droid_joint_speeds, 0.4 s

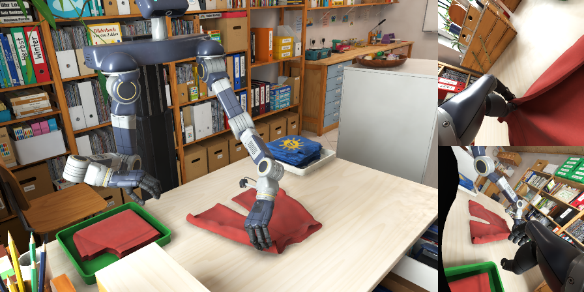R joints 106 9 -47 104 78 -116 -79, 319 -299 163, 28 38 -88, 53 71 47, 45, tips 15 17 124, 21 77 125, 4 77 125, -13 77 121, -28 80 109. L joints -16 53 -27 25 57 -45 -79, 621 -110 29, 28 -3 -96, -12 99 -6, 0, tips 14 -38 126, 22 -49 125, 9 -51 127, -13 -47 121, -28 -49 110. Torso joints 592. Base. Camera 1174 -756 717, -69 62 -38, 68 73 -5

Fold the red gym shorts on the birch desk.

[0.00, 0.00, 0.00, 0.00, 0.00, 0.00, 0.00, 0.53, 0.000, 0.000, 0.000, 0.000, 0.000, 0.000, 0.000, 0.000, 0.000, 0.000, 0.000, 0.000, 0.000, 0.000, 0.000, -0.10, 0.11, -0.06, -0.16, -0.11, 0.05, 0.16, 1.00, 0.000, 0.000, 0.000, 0.000, 0.000, 0.000, 0.000, 0.000, 0.000, 0.000, 0.000, 0.000, 0.000, 0.000, 0.000, 0.000, 0.000, 0.000, 0.000]
